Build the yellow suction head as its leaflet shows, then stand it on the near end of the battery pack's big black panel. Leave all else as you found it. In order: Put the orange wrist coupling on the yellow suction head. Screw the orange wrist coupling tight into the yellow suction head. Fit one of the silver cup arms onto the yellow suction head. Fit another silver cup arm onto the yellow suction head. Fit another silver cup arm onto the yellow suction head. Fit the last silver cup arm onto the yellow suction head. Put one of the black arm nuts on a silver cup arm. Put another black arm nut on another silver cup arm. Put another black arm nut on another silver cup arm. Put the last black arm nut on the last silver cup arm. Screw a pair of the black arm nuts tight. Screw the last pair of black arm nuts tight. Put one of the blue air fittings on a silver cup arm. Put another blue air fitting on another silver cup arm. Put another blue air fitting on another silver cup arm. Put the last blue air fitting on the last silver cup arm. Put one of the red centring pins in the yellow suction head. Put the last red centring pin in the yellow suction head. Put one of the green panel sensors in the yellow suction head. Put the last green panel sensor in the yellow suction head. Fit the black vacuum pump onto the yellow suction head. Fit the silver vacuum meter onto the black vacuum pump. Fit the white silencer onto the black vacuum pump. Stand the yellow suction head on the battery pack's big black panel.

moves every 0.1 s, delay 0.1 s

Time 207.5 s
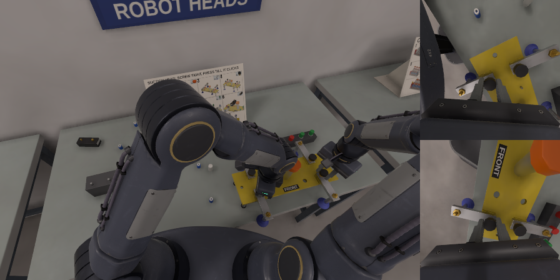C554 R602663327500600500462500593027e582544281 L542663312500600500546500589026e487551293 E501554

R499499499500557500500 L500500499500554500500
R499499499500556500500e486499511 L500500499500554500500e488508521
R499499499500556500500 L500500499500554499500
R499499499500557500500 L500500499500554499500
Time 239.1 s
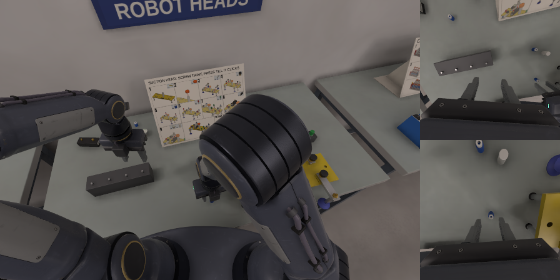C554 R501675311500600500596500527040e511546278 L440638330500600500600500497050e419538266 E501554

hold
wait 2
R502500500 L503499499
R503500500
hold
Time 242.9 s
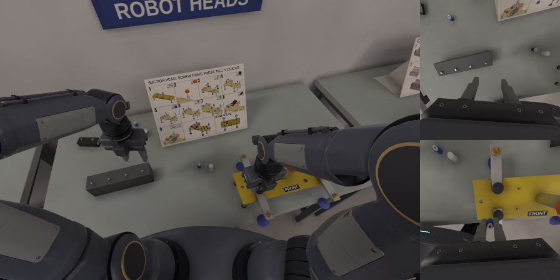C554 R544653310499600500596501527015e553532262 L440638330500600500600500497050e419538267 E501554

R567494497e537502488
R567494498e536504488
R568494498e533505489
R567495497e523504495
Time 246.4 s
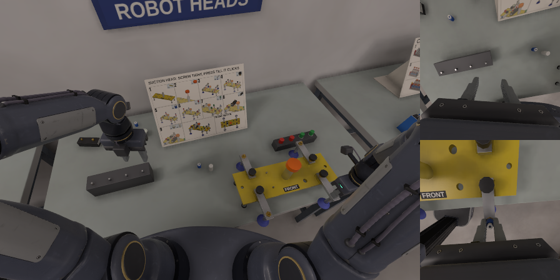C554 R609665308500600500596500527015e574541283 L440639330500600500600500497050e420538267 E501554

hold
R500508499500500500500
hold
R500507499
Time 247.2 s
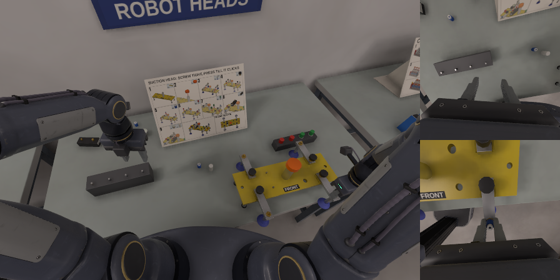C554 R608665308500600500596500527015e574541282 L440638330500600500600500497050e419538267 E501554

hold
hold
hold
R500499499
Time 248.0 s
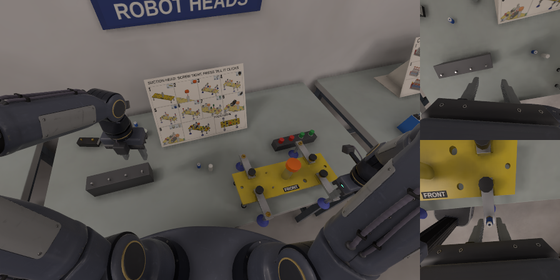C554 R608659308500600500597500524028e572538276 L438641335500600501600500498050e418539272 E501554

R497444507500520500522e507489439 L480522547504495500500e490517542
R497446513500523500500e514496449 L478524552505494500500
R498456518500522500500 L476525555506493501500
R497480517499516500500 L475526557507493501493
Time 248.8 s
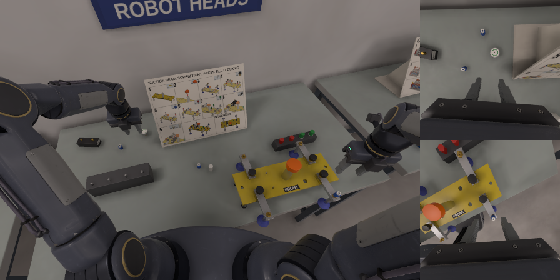C554 R607638317500600500599500487050e572535262 L419662381498599516598499518038e413560306 E501554

L476524555507494502500
L478523551506495501500
L481519543504495501500
L487513531503497501500
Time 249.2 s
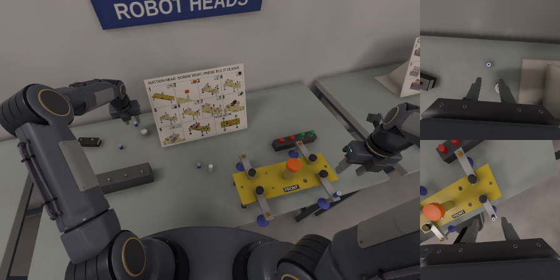C554 R607638317500600500599500487050e573535261 L410672402495597522597500525038e414577320 E501554

L492508520
L496503509
L499500502501499500500
hold
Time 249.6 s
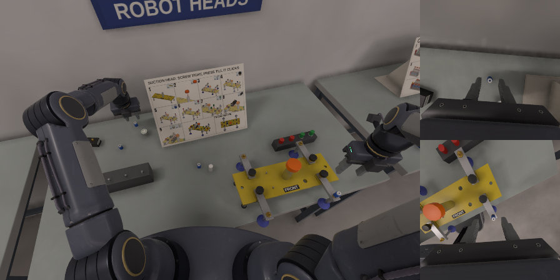C554 R607638317500600500599500487050e573535261 L408675408494597523596500527038e414582323 E501554

hold
L501512499
R500499499 L502524498
L502528497e497517506
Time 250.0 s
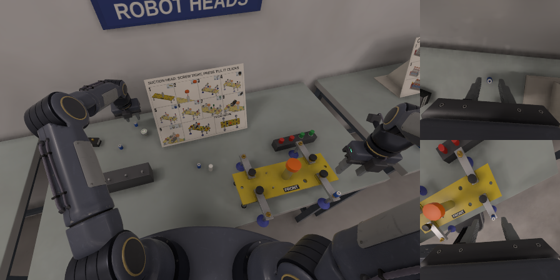C554 R607638317500600500599500487050e572535262 L408678408494597524596500527038e414583324 E501554

L501520498
L501512498
hold
hold
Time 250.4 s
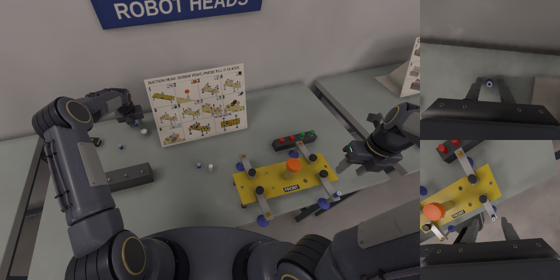C554 R607638317500600500599500487050e573535261 L409686407494597524596500527038e414588326 E501554

L500499499500500500462
hold
hold
hold
hold
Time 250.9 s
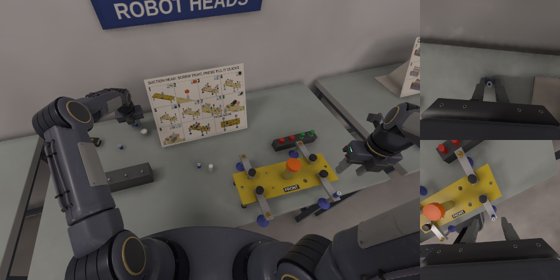C554 R607638317500600500599500487050e573535261 L408685407494597524596500527015e414588326 E501554

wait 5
L499499499
hold
hold
hold
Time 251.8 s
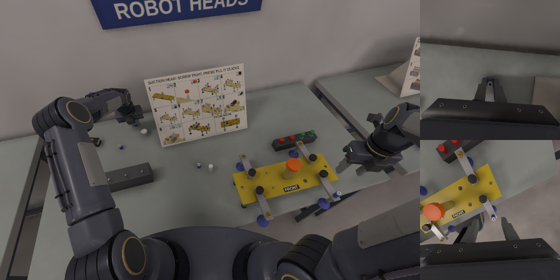C554 R607638317500600500599500487050e573535261 L408685407494597524596500527015e413588326 E501554

L500486499
L500471499
L501454499
L502445498
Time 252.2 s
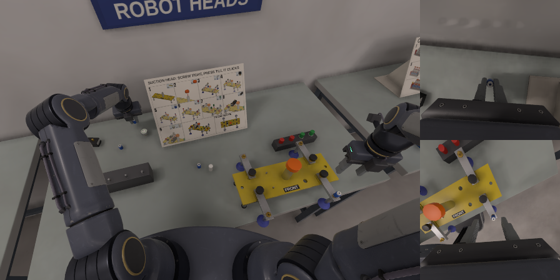C554 R607638317500600500599500487050e573535261 L408675407494597524596499527015e414582323 E501554

L504438495
L509438491
L519442483
L529452474
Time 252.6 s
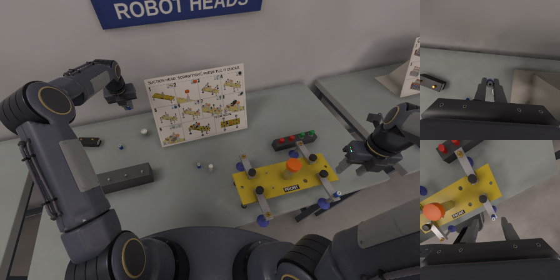C554 R607638317500600500599500487050e573535261 L413649403494597524596499527015e416567315 E501554

L538465466
L544476460
L547488457e510472472
L548496457500500500500e509478475
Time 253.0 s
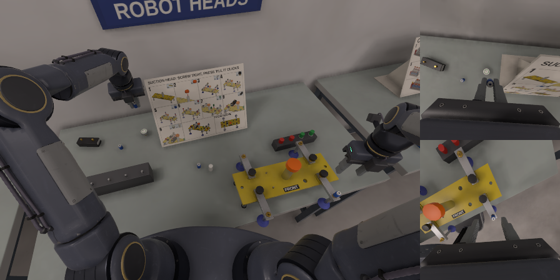C554 R607638317500600500599500487050e572535262 L430638388494597524596500527015e421552302 E501554

L549499457
L550500457
L551500458
L552501460
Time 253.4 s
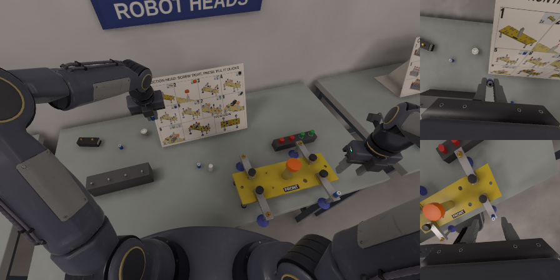C554 R607638317500600500599500487050e572535262 L451638370493597525596500527015e426544293 E501554

L555502464
L557503468
L559503473
L561504478
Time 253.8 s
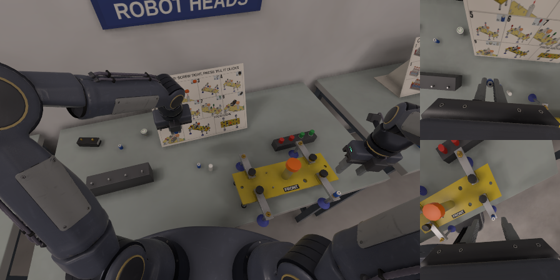C554 R607638317500600500599500487050e572535262 L476639356493597524596500527015e435542292 E501554

L562506484
L562507488
L564508491e540511522
L562508494
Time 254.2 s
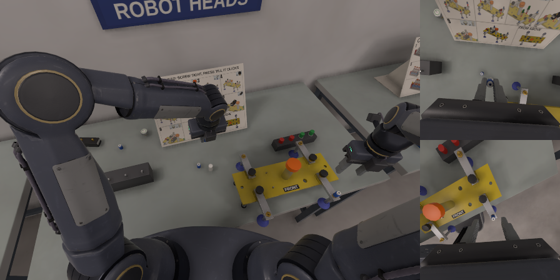C554 R607638317500600500599500487050e572535262 L499642351493597524596500527015e447543297 E501554

L563512495
L561517496
L552524496
L538528497
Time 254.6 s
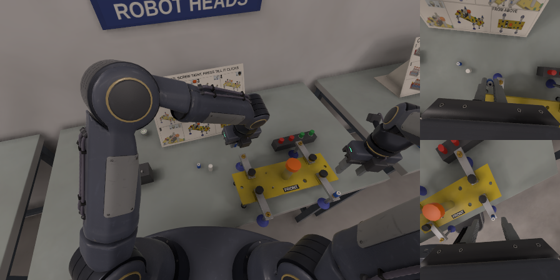C554 R607638317500600500599500487050e572535262 L525648349493597524596501527015e466550305 E501554

L520527498
L506521499
L499511499
L498504499
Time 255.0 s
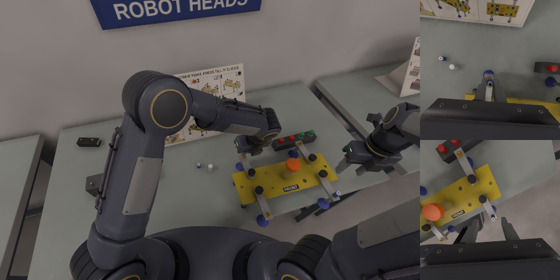C554 R606638317500600500599500487050e572535262 L533659349493597524596500527015e478557308 E501554

hold
hold
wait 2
L498499500
hold
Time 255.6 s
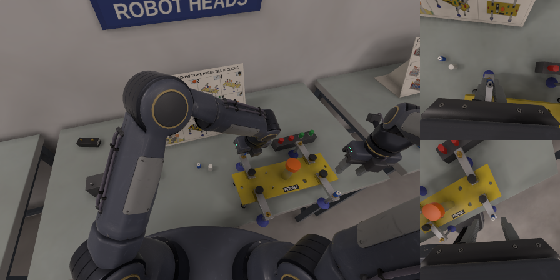C554 R606638317500600500599500487050e572535262 L533659349493597524596500527015e478558308 E501554

L498499499
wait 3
L499500499
L499501498
L499503498
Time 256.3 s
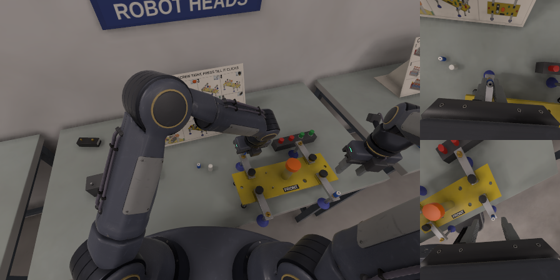C554 R606638317500600500599500487050e572535262 L533659349493597524596500527015e478558308 E501554

L499504498
L499505498
L499505499
L499505499
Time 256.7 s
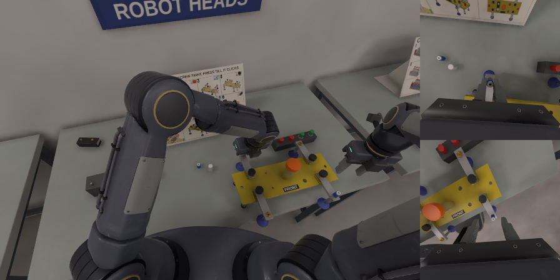C554 R606638317500600500599500487050e572535262 L533661348493597524596500527015e479558309 E501554

L499505499
L499505499
L499505499
L499506499
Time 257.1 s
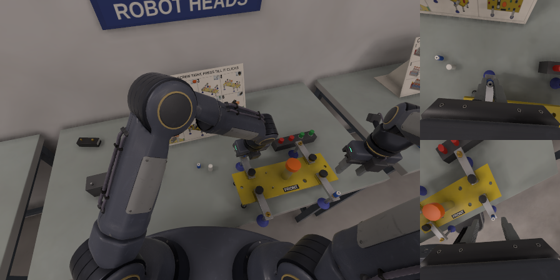C554 R606638317500600500599500487050e572535262 L533664349493597524596500527015e479559309 E501554

L499508499
L499510499
L499511499
hold
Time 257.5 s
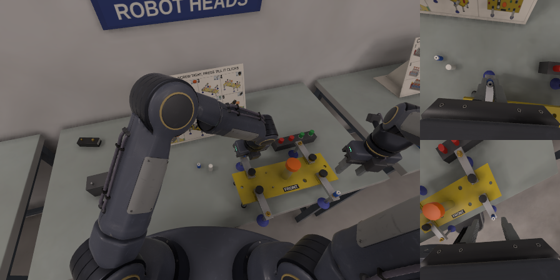C554 R607638317500600500599500487050e572535263 L533664349493597525596500527015e480559310 E501554

hold
L499505499
L499501499499501500513
L499500499e496502504
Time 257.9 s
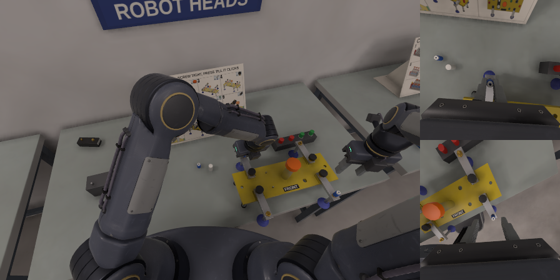C554 R607638317500600500599500487050e572535262 L533664349493597525596500527015e480559309 E501554

hold
hold
R498497498 L499497499
R494488500 L499487499
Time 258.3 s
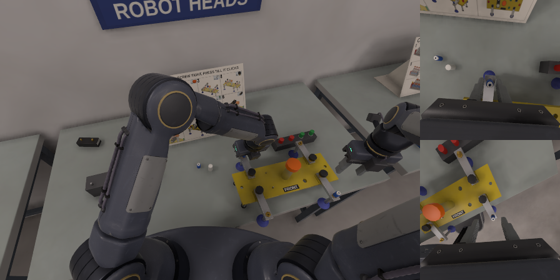C554 R606638317500600500599500487050e572535261 L533664348493597524596500526028e479560310 E501554

R487480502500499500500 L496476498500500500503
R470480506500498500500 L483468495499501499500
R453487510500497500497 L468466492498502499504
R443497513500496500500 L455470491497504499500
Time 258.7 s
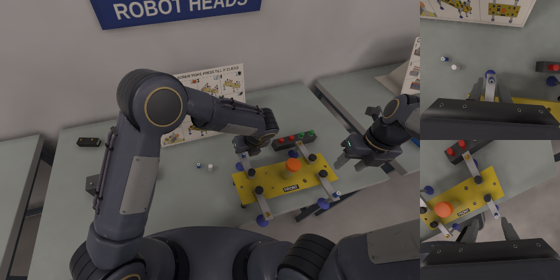C554 R600632319500600500599500489050e575536254 L530656348494597524597500526031e473555308 E501554

R440506514500495500500 L447477490496505499505
R439513514500495500500 L443482488495505499500
R439515514500494501495e464494527 L442485487495505500506
R441516513500494501500 L441487486495506500500
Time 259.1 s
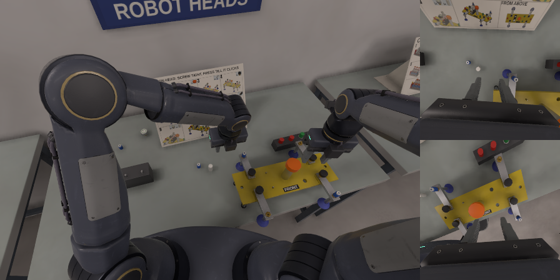C554 R573635326501600500600499496042e566534261 L506644343497598518598499518045e448544299 E501554

R442517514501494501500 L441488486494506500504
R441518514501494501500 L441489487494506500500
R442518514500494501496 L442490487494506500500
R442517514500493500500 L442490487495506500500
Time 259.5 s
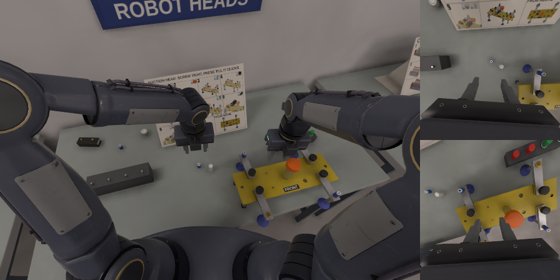C554 R552641331501600500600499504042e554534270 L485640339499599512599500511050e434541289 E501554

R442517514501493500500 L442490487495506500500
R442517515501494501500 L441491486495505500500
R442518515501494501500e460515522 L442493487496505500500
R444519514500494501500e460518521 L449497489497504501500
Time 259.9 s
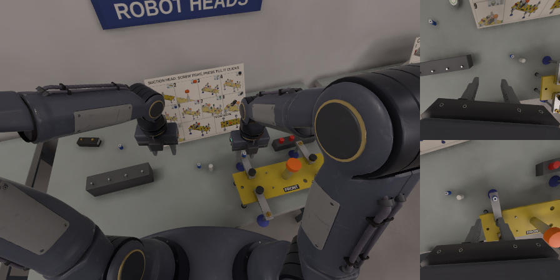C554 R524650339501600500599499514038e534539283 L457636333501600504600499501050e422538270 E501554

R444521514500494501500e461521521 L457500490497503501500
R446526515501495501500 L470505493
R449529514501496501500 L483508495499501501500
R458532511501496501500 L493506497
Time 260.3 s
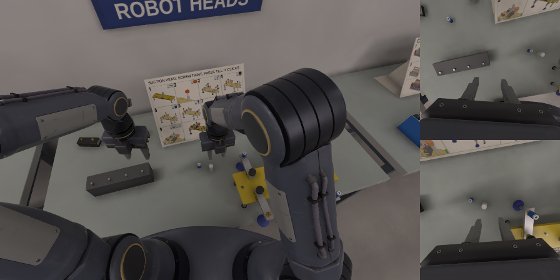C554 R501660345501600500597499523038e517550292 L441637330501600501600499497050e420538266 E501554

R469533508
R483528505500498501500 L501499499500500500500
R493520503
R498511501
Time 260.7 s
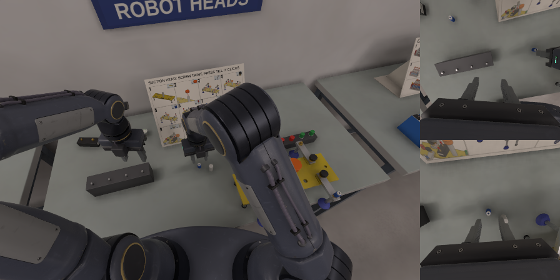C554 R489673348501600499596499526038e510559298 L439638329500600500600500497050e420538266 E501554

R500503499501500501500
hold
R501499499
hold
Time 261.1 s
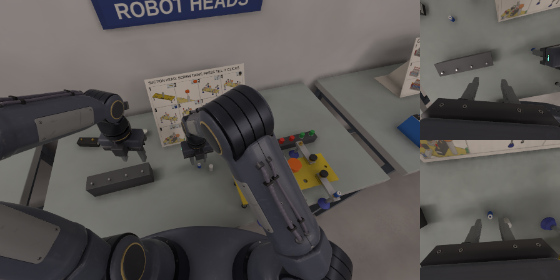C554 R488675348500600500596500526038e510559298 L439638330500600500600500497050e420538266 E501554

hold
L502500499
R502500499 L503500499
L503499499
hold
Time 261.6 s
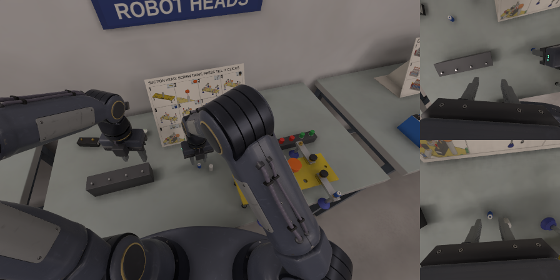C554 R489675348500600500596500526038e510559299 L440638330500600500600500497050e420538266 E501554

hold
hold
R501512500
R501524501
R501527500
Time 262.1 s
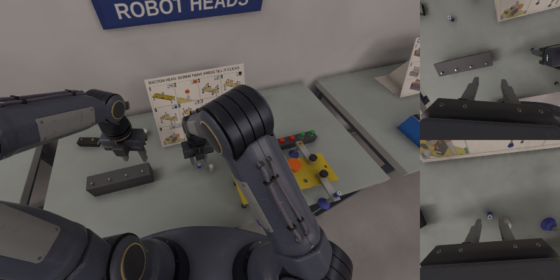C554 R489679348500600500596500526038e509562301 L440638330500600500600500497050e420538266 E501554

R501521499
R501512499
hold
hold
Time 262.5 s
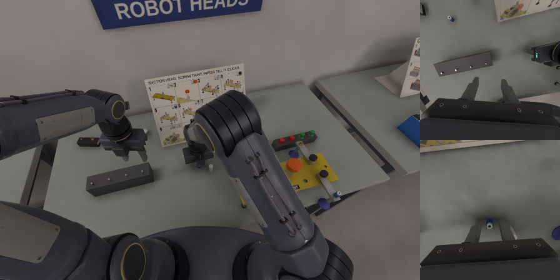C554 R489686348500600500596500526038e507566304 L440638330500600500600500497050e420538266 E501554

R501500499500500500462
hold
hold
hold
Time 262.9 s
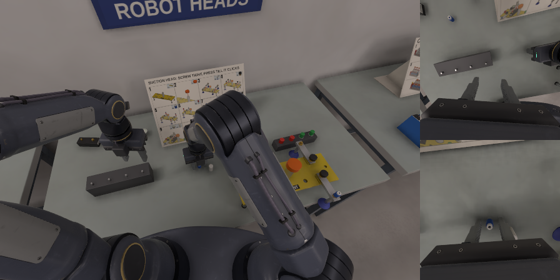C554 R489686348500600500596500526036e507566304 L440638330500600500600500497050e420538266 E501554

hold
hold
hold
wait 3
R501486499
